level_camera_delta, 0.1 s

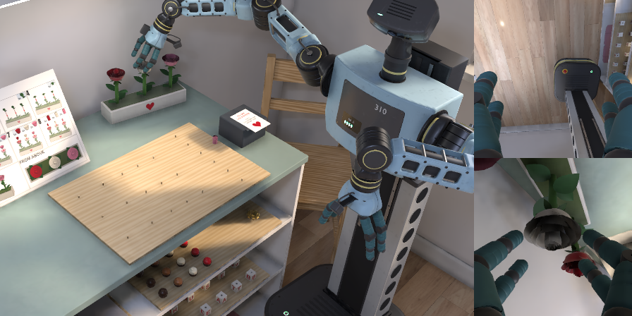R -243 1025 1842, -49 86 -10, 21 0 -98, 61, tips 19 -39 131, 19 39 131, -19 38 131, -19 -37 131. L 316 902 948, 0 100 0, -66 0 75, 112, tips 19 66 131, 19 -66 131, -19 -66 131, -19 66 131. Base. Camera 2012, 5 61 79, 100 -8 0

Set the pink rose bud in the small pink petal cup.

R504471496500495500499t500500500i500500500m500500500r500500500 L500500500500500500500 B500500500
